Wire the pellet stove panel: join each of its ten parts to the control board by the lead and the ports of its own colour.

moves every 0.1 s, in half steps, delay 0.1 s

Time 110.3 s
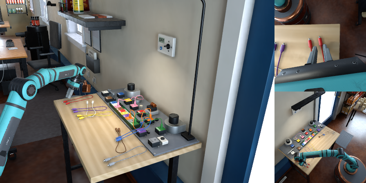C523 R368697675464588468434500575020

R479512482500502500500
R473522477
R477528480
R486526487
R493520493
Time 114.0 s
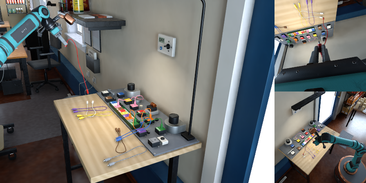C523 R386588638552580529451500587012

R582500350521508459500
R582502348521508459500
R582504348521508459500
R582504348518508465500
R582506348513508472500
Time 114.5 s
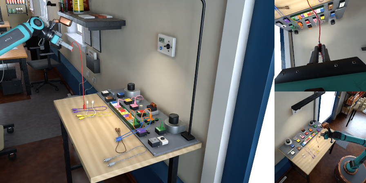C523 R403587606575555537456500590012

R584506348507508481500
R582506348504508490500
R562504383501506496500
R536504431
hold
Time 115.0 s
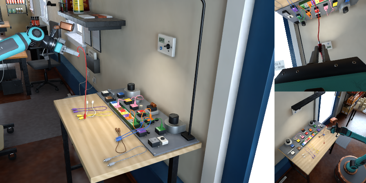C523 R419588576582545536460500592012

hold
hold
hold
hold
hold
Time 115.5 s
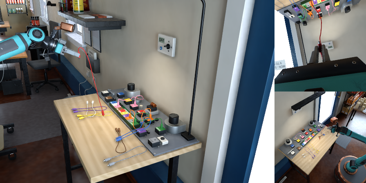C523 R420589575582545535461500592012

R496500499
hold
hold
hold
hold
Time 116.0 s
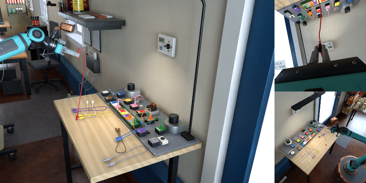C523 R420589575582545535461500592012

R504498488
R527498448
R553500399
R571504366
R575510356
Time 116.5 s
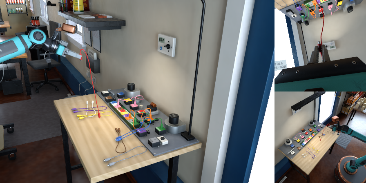C523 R426589565582545535460500592012

R576526359
R576546363
R567576379
R554608406
R538636454
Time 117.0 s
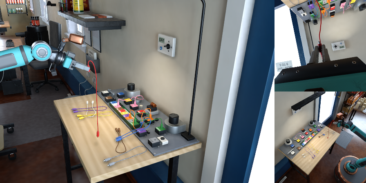C523 R442599537582545536460500592012

R526650500500502500500
R524646551
R528632586
R536614612
R542596627
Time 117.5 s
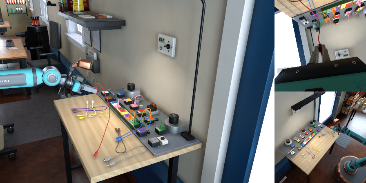C523 R449629542582545534461500592012

R544580637
R547570644
R546562648
R548558650
R548558650
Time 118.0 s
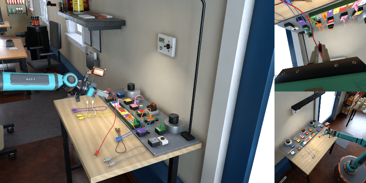C523 R460647573582545534461500592012

R548558648
R548560646
R547564644
R546574639
R543584631
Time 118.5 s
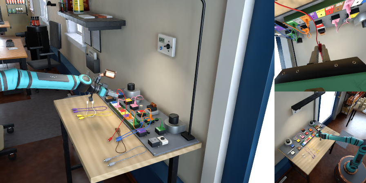C523 R471661605582545534461500592012

R534588601
R521582566
R509562532
R502540512
R500520502
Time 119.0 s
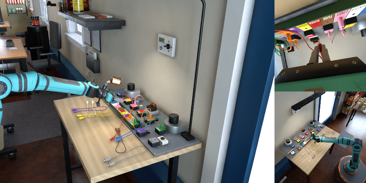C523 R477678622582545535461500592012

hold
hold
R498498500
hold
hold
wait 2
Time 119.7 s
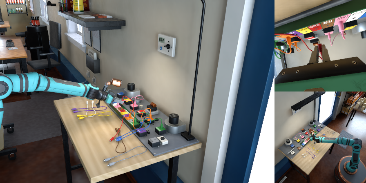C523 R477680623582545535461500592012

R498496500
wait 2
R498510500
R498526500
R498540500
R498542500
R498536498
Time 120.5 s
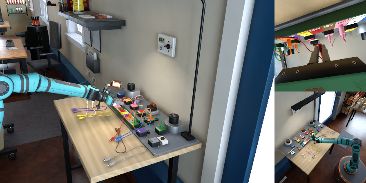C523 R477684623582545535461500592012

R498526498
R498518498
R498514500
R498512500
R498508500
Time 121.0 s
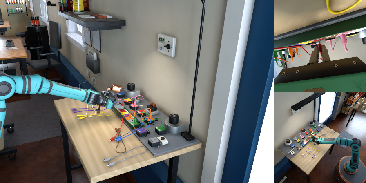C523 R477690623582545535461500592012

R498506500
hold
hold
hold
R500508500
R500514500
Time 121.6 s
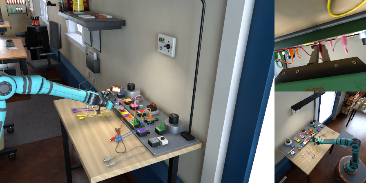C523 R477691623583544535461500592012

R500518500
R500520500
R502520500
hold
R500506500
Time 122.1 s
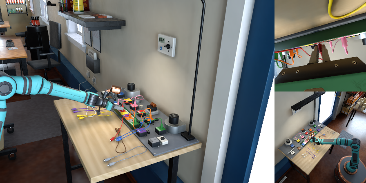C523 R477692623583543535461500592012

R498494500
R498492500
hold
hold
hold
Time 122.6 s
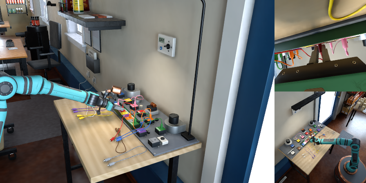C523 R477693623582545535461500592012

R496492499500500500510
R496492499500500500509
hold
hold
R493488495
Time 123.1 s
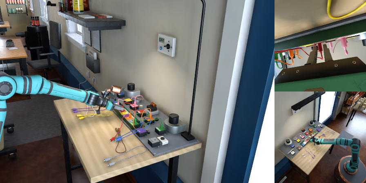C523 R477692623582546535461500592021

R482472487
R474456473500498502500
R470448459497496506500
R476456449494492511500
R484468451491490517500
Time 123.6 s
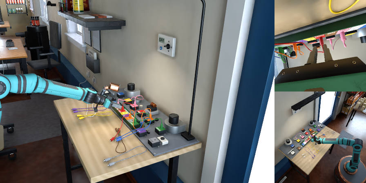C523 R473686618581547535460500592021

R491482456490488521500
R495488459490486523500
R495492457488486522500
R496494451486484524500
R495496446483482528500
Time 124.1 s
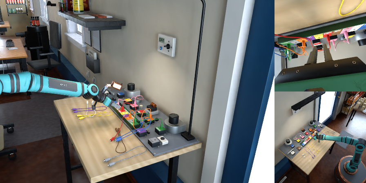C523 R471682608569562538452500588021

R495502436478478533500
R494504426473474538500
R495508420471470540500
R496510418469470539500
R496514418467470539500
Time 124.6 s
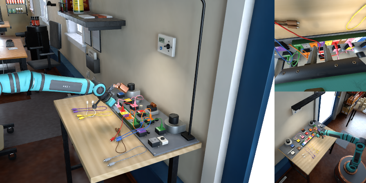C523 R471684593543583535437500578021

R496516416463472536500
R498518416461472536500
R500520417460472534500
R500522417458472532500
R500524417457472529500
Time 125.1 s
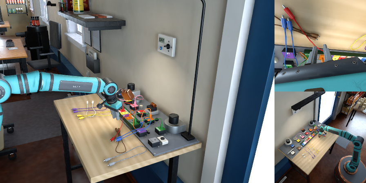C523 R470688576513598517421500562021

R500526417455472527500
R499528419457474525500
R501530423462480520500
R499530431471484513500
R498526449
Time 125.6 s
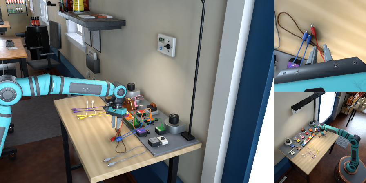C523 R470694560494599491412499547021

R497520469491496503500
R498512486
hold
hold
hold
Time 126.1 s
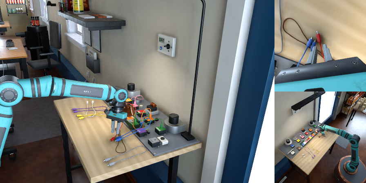C523 R470698553491598483410499543021

R482498473500500498488
R470500446
R460504426503500496500
R463510429
R474520451502502498500
R488522476
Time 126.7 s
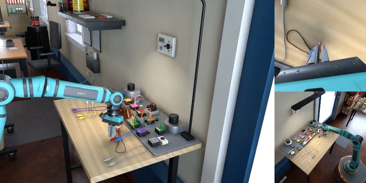C523 R465699543493598484410500543008

R495522493
R498518500
R496512501
R496506499500498500492
R498502500
